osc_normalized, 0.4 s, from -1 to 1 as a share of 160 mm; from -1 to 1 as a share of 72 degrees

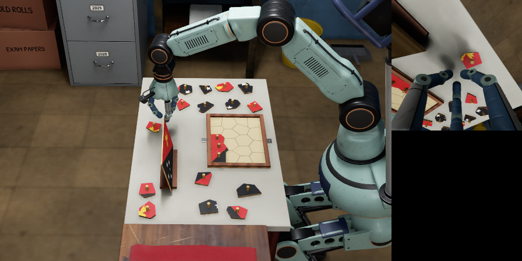R 574 -97 67, -1 0 -100, 30 -95 0, 18, tips 0 -17 147, 14 8 147, -15 9 146. Base. Camera 486 1253 1178, -1 -75 -66, -100 0 1

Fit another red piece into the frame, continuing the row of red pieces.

[0.205, -0.061, -0.070, 0.005, -0.002, 0.022, 0.75, 0.000, 0.000, 0.000, 0.000, 0.000, 0.000, 0.000, 0.000, 0.000, 0.000, 0.000, 0.000]
